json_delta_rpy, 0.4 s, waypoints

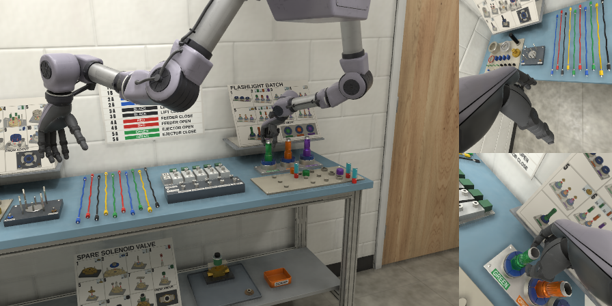R 399 -396 983, -2 0 -100, 95 -32 -1, 20, tips 15 22 124, 23 71 125, 5 44 74, -11 40 66, -27 37 59. L 491 451 1140, -37 -5 -93, -93 -7 37, 96, tips 15 12 123, 26 -105 124, 5 -106 125, -16 -106 122, -40 -102 103. Base. Camera -441 945 1402, 60 -75 -28, -79 -61 -3

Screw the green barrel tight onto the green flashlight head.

{"right": {"position": {"x": 4.6, "y": -0.1, "z": 1.5}, "rotation": {"roll": 0.6, "pitch": -0.7, "yaw": 46.5}, "thumb": {"thumb_x": 0.0, "thumb_y": -0.2, "thumb_z": 0.0}, "index": {"index_x": -0.1, "index_y": 0.1, "index_z": 0.0}, "middle": {"middle_x": 0.0, "middle_y": -0.5, "middle_z": -0.4}, "ring": {"ring_x": 0.0, "ring_y": 0.0, "ring_z": 0.1}, "little": {"little_x": -0.3, "little_y": -0.1, "little_z": -0.6}}, "left": {"position": {"x": 0.1, "y": 0.0, "z": 0.1}}, "base": {"forward": 0.0, "left": 0.1, "turn_left": 0.0}}
